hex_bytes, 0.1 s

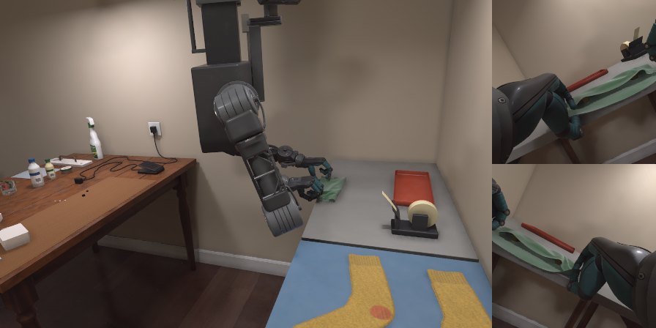R 239 554 1178, 62 78 -6, 74 -61 -27, 0, tips 18 36 107, 19 51 108, 6 43 75, -10 40 66. L 314 553 1357, 51 78 -36, -74 61 28, 10, tips 17 -22 107, 19 -50 108, 6 -44 74, -10 -41 66. Base. Camera 561, -2 32 95, 100 8 0

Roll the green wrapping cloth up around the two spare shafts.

800800800800800800FF78008137FC800800800800800800800800800800800800800800800EF28037DD7FB7FB8017F18018017F2800800800800800800
